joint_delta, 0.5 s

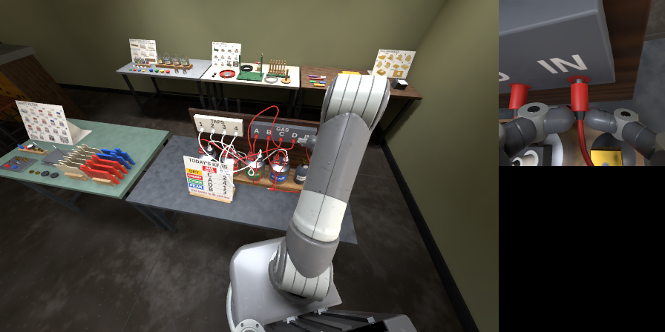R joints 27 34 -14 111 86 34 -7, 642 -323 1053, 66 -3 -75, -40 -86 -32, 10, tips 0 -20 158, 30 125 157, 0 14 160, -30 125 157. Torso joints 865. Base. Camera 15 141 1729, 62 -12 -77, -19 -98 0

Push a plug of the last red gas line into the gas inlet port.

R498510500485493499514490t500516491i500485512m500477485r500486512 B500500500
